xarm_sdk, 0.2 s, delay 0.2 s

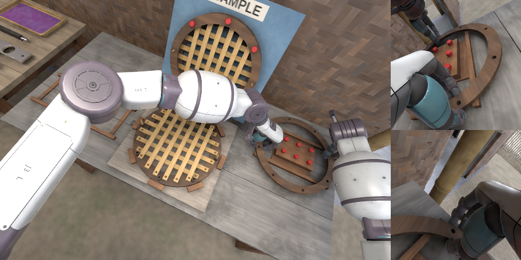R 908 -578 33, 1 -4 -100, 25 -97 5, 24, tips 22 36 153, 34 80 154, 9 80 154. L 823 -275 31, 1 -3 -100, -25 97 -3, 25, tips 21 -35 153, 29 -80 154, 6 -82 154. Base. Camera 386 -57 729, 48 7 -87, 37 -92 13
right.set_servo_cartesian([907.9, -578.2, 32.6, 177.4, 0.0, 14.7])
right.set_gripper_position(169)
right.move_thumb(21.8, 35.7, 152.6)
right.move_index(34.1, 79.9, 154.1)
right.move_middle(8.6, 79.7, 154.3)
left.set_servo_cartesian([822.9, -274.6, 31.4, -178.2, 0.1, -165.4])
left.set_gripper_position(182)
left.move_thumb(20.9, -35.3, 152.6)
left.move_index(29.4, -80.0, 153.8)
left.move_middle(5.7, -82.3, 154.3)
base.move(0.0, 0.0, 0.0)

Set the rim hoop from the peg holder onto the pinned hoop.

right.set_servo_cartesian([907.1, -576.9, 81.3, 177.4, -0.1, 14.7])
right.set_gripper_position(65)
right.move_thumb(22.8, 52.6, 147.6)
right.move_index(32.1, 70.9, 152.1)
right.move_middle(8.6, 71.1, 151.3)
left.set_servo_cartesian([821.9, -274.5, 80.3, -178.2, 0.1, -165.4])
left.set_gripper_position(76)
left.move_thumb(24.0, -57.3, 145.6)
left.move_index(29.4, -67.0, 149.9)
left.move_middle(6.0, -73.5, 151.6)
base.move(0.0, -0.1, 0.0)
